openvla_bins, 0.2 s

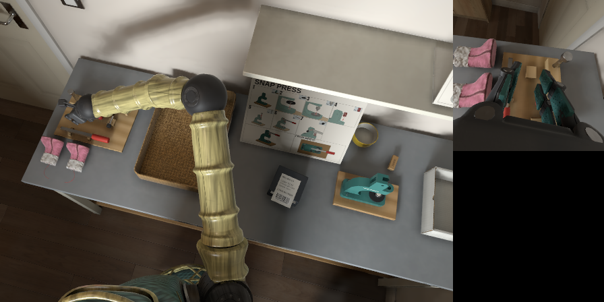R -582 -144 1371, -57 2 82, 44 -84 32, 37. Base. Camera 1370, 1 -35 -94

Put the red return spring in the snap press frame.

130 127 130 131 135 155 89 128 128 128
